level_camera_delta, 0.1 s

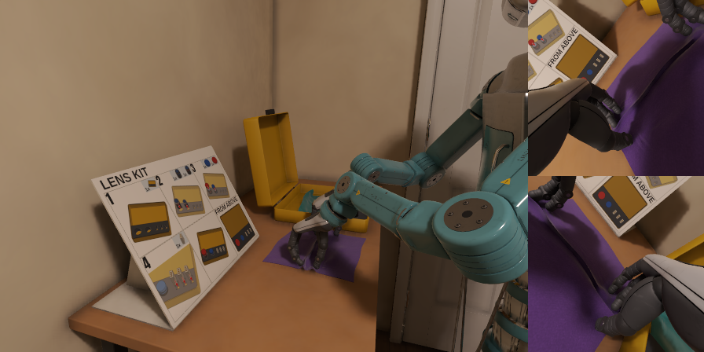R 180 392 901, 0 100 6, -98 -1 21, 30, tips 15 11 124, 21 67 125, 4 46 125. L 108 391 720, -3 100 -4, 85 1 -53, 30, tips 15 -24 125, 21 -77 126, 4 -60 125. Base. Camera 407, 0 24 97, 100 0 0

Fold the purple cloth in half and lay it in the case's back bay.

R500503501500500499497t500500500i500495500m500501500 L499504499500500500487t501489497i500506499m500503499 B500500500
